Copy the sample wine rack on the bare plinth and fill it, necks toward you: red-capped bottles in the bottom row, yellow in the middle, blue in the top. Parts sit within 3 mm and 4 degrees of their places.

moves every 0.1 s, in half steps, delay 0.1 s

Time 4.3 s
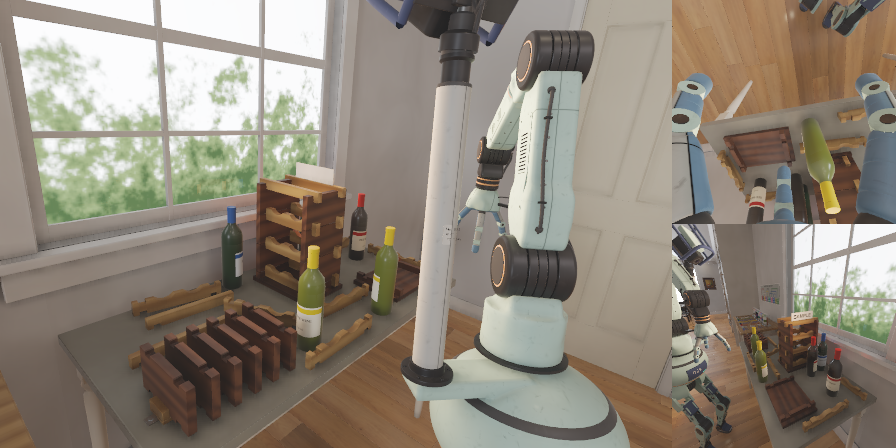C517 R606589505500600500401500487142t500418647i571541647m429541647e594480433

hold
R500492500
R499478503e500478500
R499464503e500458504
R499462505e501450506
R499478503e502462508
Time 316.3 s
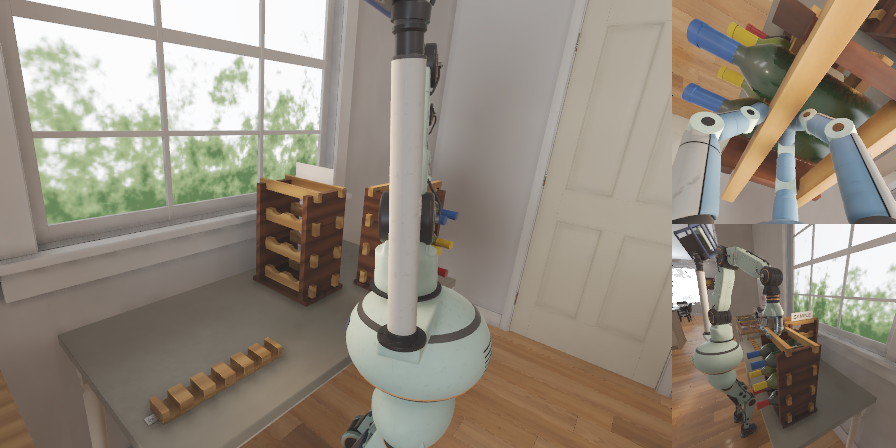C517 R575570579505600503428502569011t500475646i507505643m496505645e546479498

R500512500
R500512500
R500510500
R498510501
R499510503
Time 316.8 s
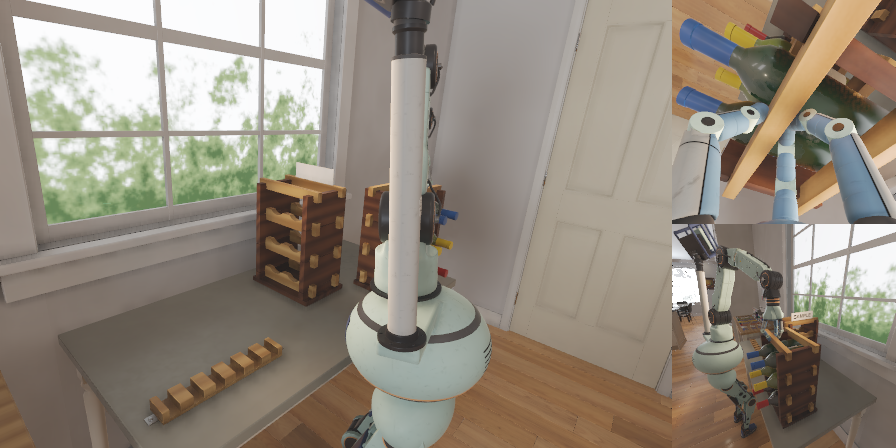C517 R575573579505600503428502569011t500475646i506505643m496505645e547480499

R499508503
hold
hold
R500500500
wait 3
Rt500518492i483490488m518487485
Rt500506498i494496497m507495496
Rt500499500i501500500m499500500
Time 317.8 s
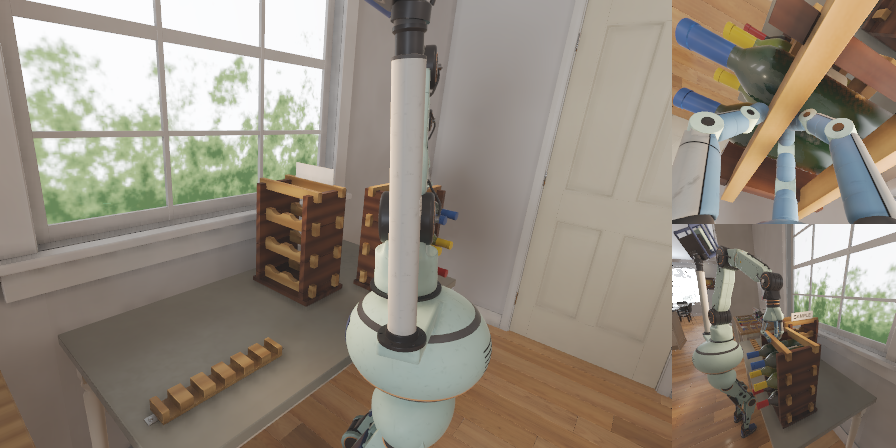C517 R575574579506600503428502569011t500475646i507505643m496505645e547480500

Rt500497500i504502500m497501500
Rt500496500i505502500m495502500
Rt500493500i512506501m482508500
Ri512506502m480509500
Rt500500501i510505502m487506501
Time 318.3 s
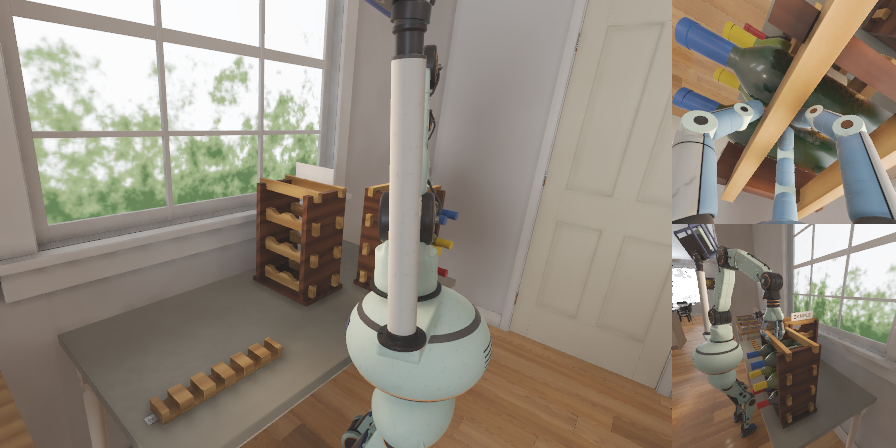C517 R575574579506600503428502569030t500467646i515509644m485510646e547480500

R500496500t500499500i510505502m491504501
R503476498t500502500i507504501
R508454493
R523436479
R540426466t500495500i506503500m494503500
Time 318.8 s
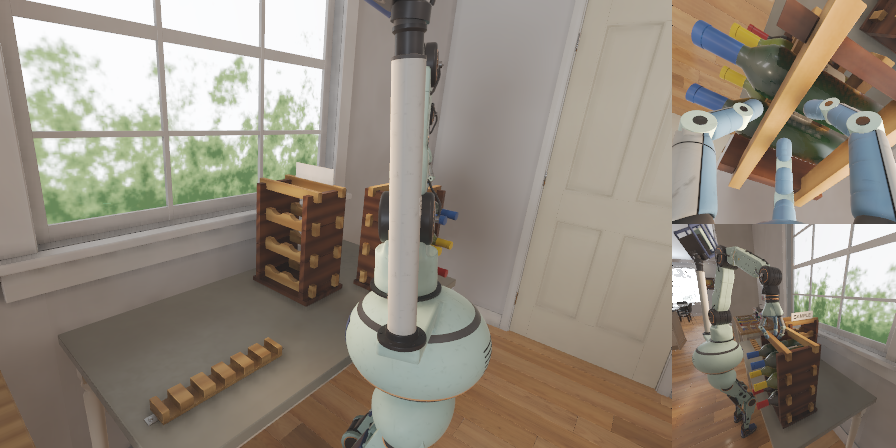C517 R576567578506600503428502569047t500468647i527516646m473516647e547479498

R554426454t500483500i516509500m484509500
R560434448t500480500i518510500m482510500
R558440449i513508500
R554446454
R540452466
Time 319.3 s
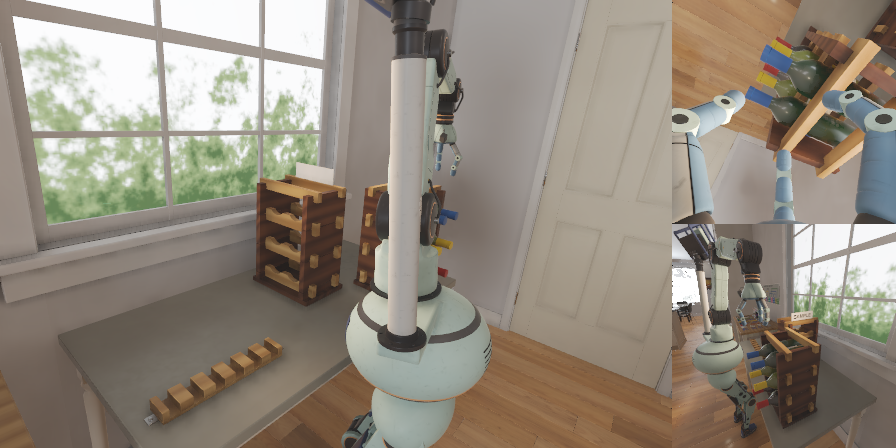C517 R591548565505600504428501569087t500448647i545526647m455525647e548474487

R524462481
R509480492
hold
hold
hold
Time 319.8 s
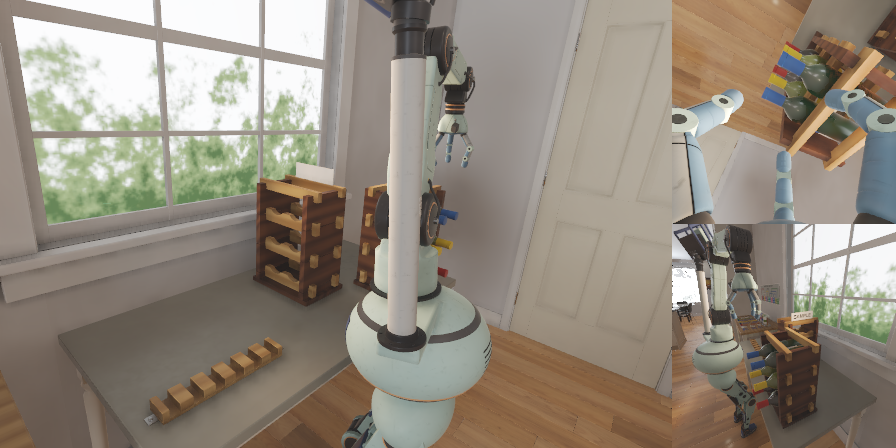C517 R595542561506600503428502569090t500447647i546526647m454526647e549473484

hold
hold
hold
hold
hold
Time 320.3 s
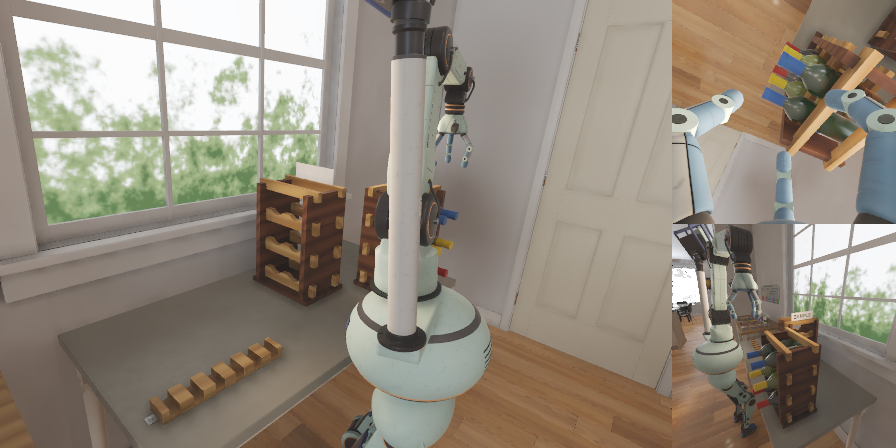C517 R595542561506600503428502569090t500447647i546526647m454526647e549473484

hold
hold
hold
hold
hold
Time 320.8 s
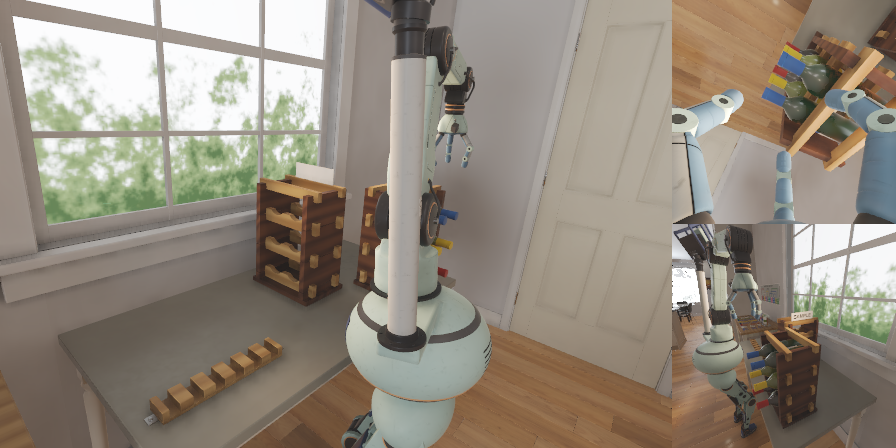C517 R595542561506600503428502569090t500447647i546526647m454526647e549473484

done
